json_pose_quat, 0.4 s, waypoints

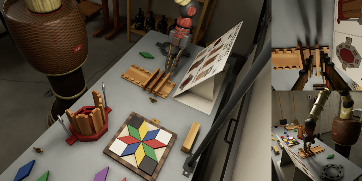R 693 146 95, 0 -27 -96, 100 -1 0, 19. Base. Camera 908 -548 719, -33 57 -75, 84 53 3
{"arm": {"position": [0.693, 0.146, 0.095], "rotation": [0.095, 0.706, 0.695, -0.097], "gripper": 0.019}, "base": [0.000, 0.000, 0.000]}

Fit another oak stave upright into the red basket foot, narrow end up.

{"arm": {"position": [0.695, 0.131, 0.049]}}
